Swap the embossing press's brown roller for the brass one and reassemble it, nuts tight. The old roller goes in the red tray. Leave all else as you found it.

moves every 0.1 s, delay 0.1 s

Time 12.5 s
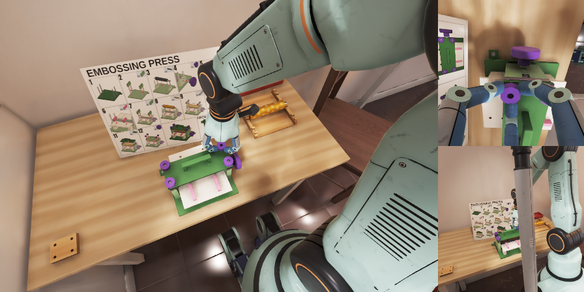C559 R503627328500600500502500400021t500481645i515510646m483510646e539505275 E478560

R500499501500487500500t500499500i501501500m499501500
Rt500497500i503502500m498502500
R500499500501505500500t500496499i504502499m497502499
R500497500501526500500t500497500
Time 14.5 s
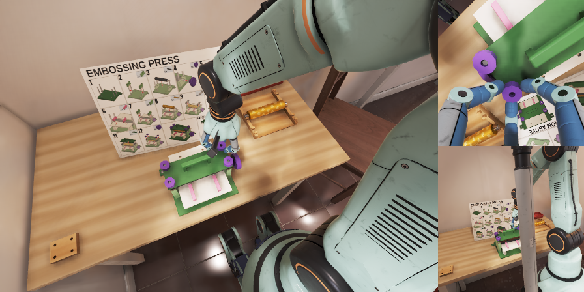C559 R503627328500600501429499571024t500481647i519511646m483510647e540505274 E478560

R500500500t500507497i489494496m512493494
R500500500500496500500i489494495m512494494
R500500500500476500500
R499500499500453500500
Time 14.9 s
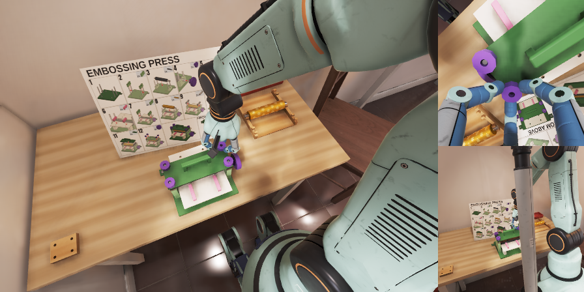C559 R503627328500600501428499569021t500482646i517510646m484508646e540505274 E478560

R500500499500443500500t500508497i488493495
R500500499500442499500t500509496i487492494m515494493
R500500499500442499500t500510495i486490492m517493491
R500500500500442500500t500511495i485490492m518493491
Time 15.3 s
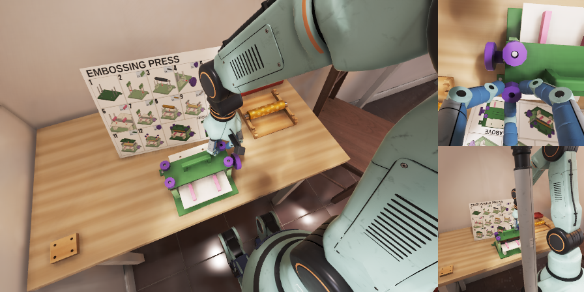C559 R503627328500600501400500498021t500482646i516510646m484508646e540505274 E478560

R501500500500441500500
R501499499500441499500
R501499499500442499500
R501500500500442500500
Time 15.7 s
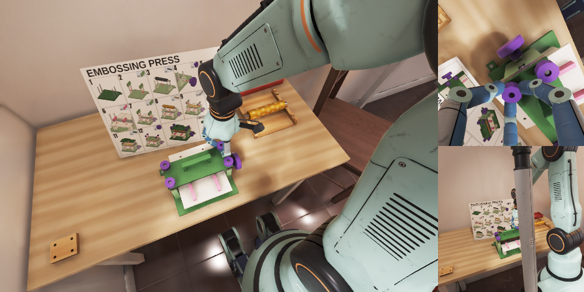C559 R503627328500600500439500421021t500482646i516510646m484508646e540505275 E478560

R501500500500441500500
R501499500501445500500t500508496i489492494m514495493
R501499500501465500500t500503499i496497498m505498498
R501499500500486500500t500499500i501500500m499500500
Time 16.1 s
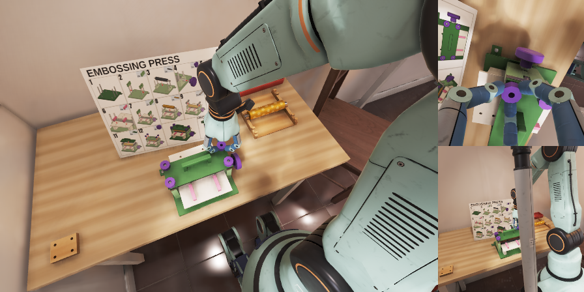C559 R503627328500600500521500402021t500482646i516510646m484508646e540505275 E478560

R501499500500498500500t500497500i503501500m498502500
R501499500500505500500t500495500i505502500m497503500
R501497500500526500500t500494500i506503500m494506499
R500496500500547500500i504502500m494506499
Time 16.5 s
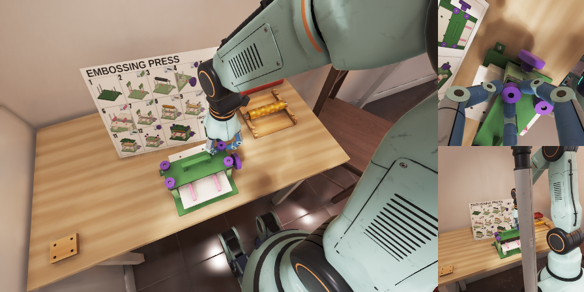C559 R503627328500600500529500404027t500478646i519512646m481509647e540505274 E478560

R500497500500557500500m496504499
R500499500500557500500m499501500
R500500500500558500500
R499500500500558500500m501499501
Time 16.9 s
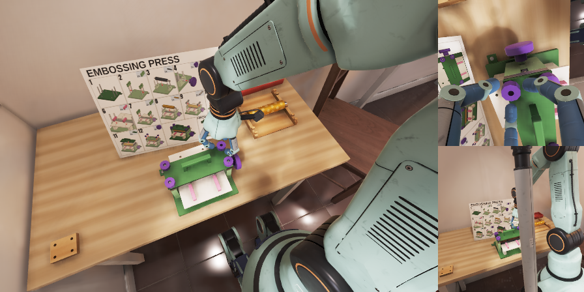C559 R503626328500600500453500412038t500474646i523513646m476514646e540505274 E478560

R500500500500558500500
R500500500499558500500
R500500500499558500500
R500500501500558500500
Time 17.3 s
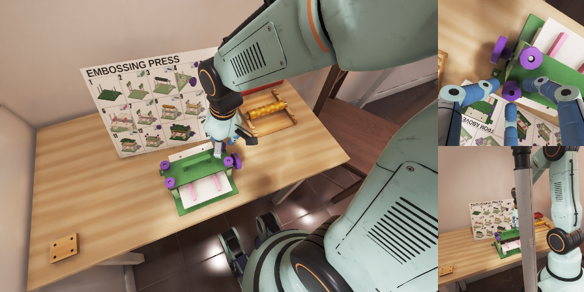C559 R503626328500600500402500480037t500474646i523513646m476513647e540505273 E478560

R500500500500558500500
R499500500500558500500i501504501
R499500500500558500500
R500500500500559500500i501500501
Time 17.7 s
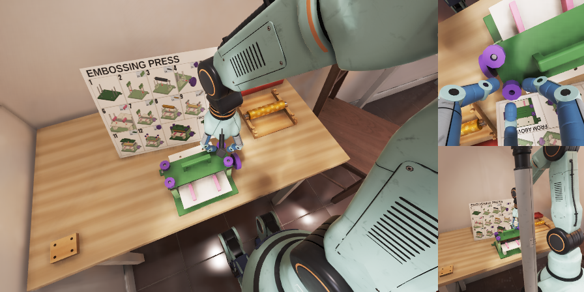C559 R503626328500600501422500562037t500474646i522513646m477513647e540505274 E478560

R500500500500558500500
R500500500500558500500
R500500500500558501500
R500500500500558501500
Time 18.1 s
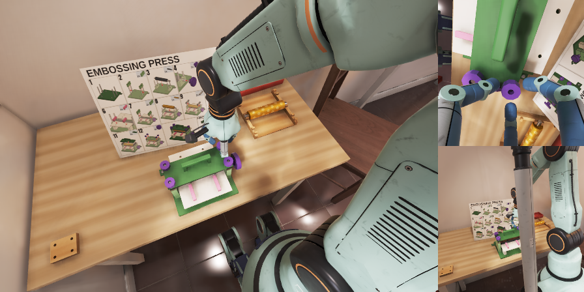C559 R503626328501600501499499600037t500474646i523513647m477513647e540505274 E478560

R500500500500558500500
R500500500500558500500
R500500500500558500500
R500500500500559500500
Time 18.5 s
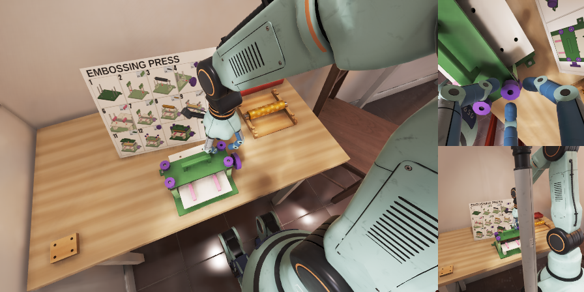C559 R503626328500600500576499565037t500474646i523513647m477513647e540505274 E478560

R500501500500558500500
R500503500500558500500t500505501i494497500m506497500
R500504500500558500500t500502500i497499499m502499499
R500503500500554500500t500505498i492496497m508496497
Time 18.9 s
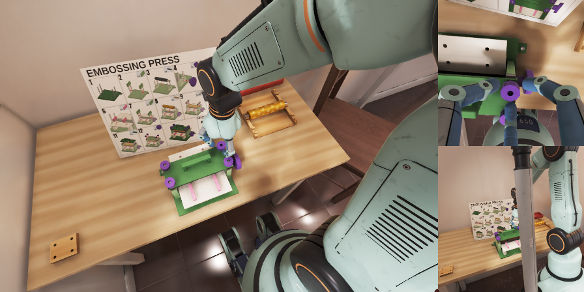C559 R503626328500600500598500482035t500475647i522513647m478513647e540505274 E478560

R500502500500534500500t500505500i495497500m505497500
R500501500500512500500t500504501i497498501m503498501
R500500500t500498501i502501501m499500501
Rt500503498i495497497m506497497
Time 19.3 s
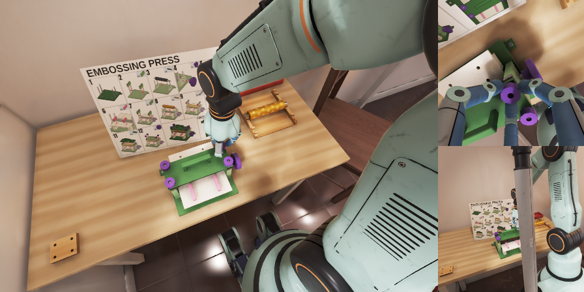C559 R503627328500600500576500435024t500480647i517510647m482510647e539505275 E478560

Rt500509495i488493493m512493493
Rt500510495i488493493m513492493
R500500500500496500500t500507497i491495496m510494495
R500499500500475500500
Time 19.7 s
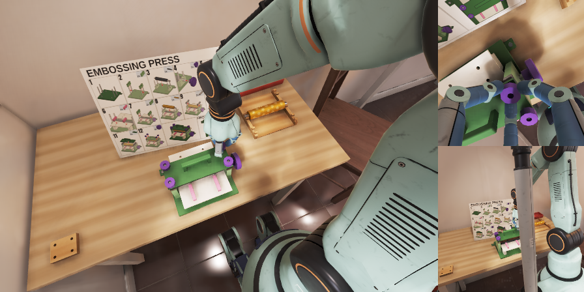C559 R503627328500600500577500436022t500480646i516509645m483509646e539505275 E478560

R500499500500454500500m510495495
R500499500500444500500i491494495m511495495
R500499500500441500500t500508496i489493494m512494494
R500500500500441500500t500510496i488493494m514494493
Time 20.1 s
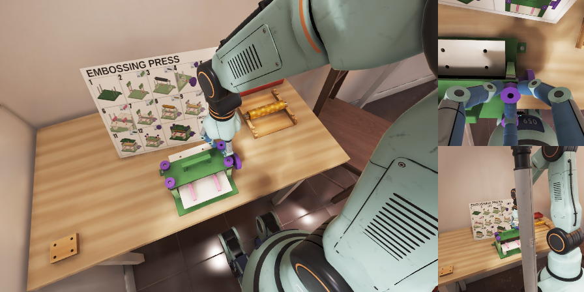C559 R503627328501600500600499499022t500480646i516509645m483509646e539505275 E478560

R500499500500442500500t500511495i487492493m515493492
R501499500500442500500
R501499500500443500500
R500499500500442500500
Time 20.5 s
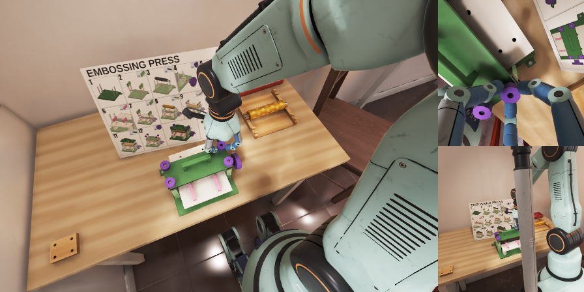C559 R503627328501600501565499576022t500480646i516509645m484509645e540505275 E478560

R500499500500442500500
R501499500500443500500
R501499500500442500500
R501499500500441500500
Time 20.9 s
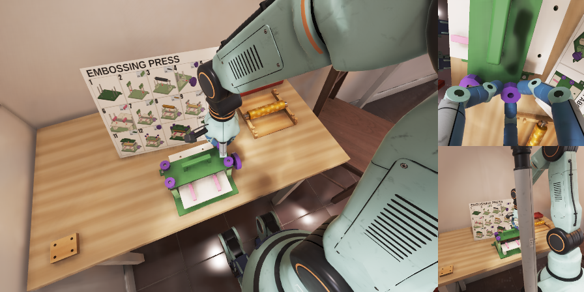C559 R503627328500600501482499598022t500480646i516509645m484509645e540505274 E478560

R501499500500442500500
R501499500500442500500
R501499500500442499500
R501499500500441499500
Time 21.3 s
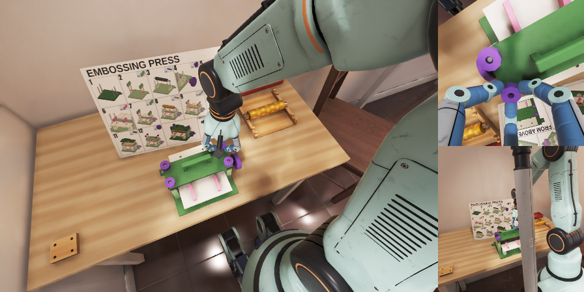C559 R503627328500600500413499549022t500481645i516509646m484509645e540505274 E478560

R500499500500442500500
R500499501500443500500
R501499501501441500500
R500499500501441500500
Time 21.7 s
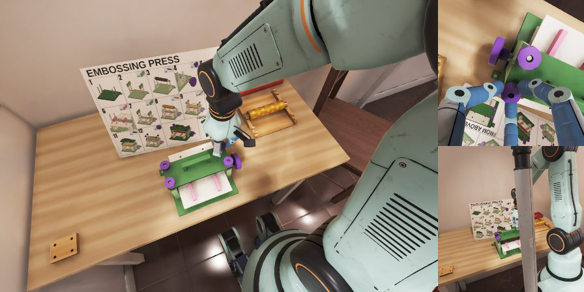C559 R503627328500600500407500464022t500481645i516509646m484509645e539505275 E478560

R500499500500442500500
R500499501500443500500
R500499500500442500500
R500499500501442500500
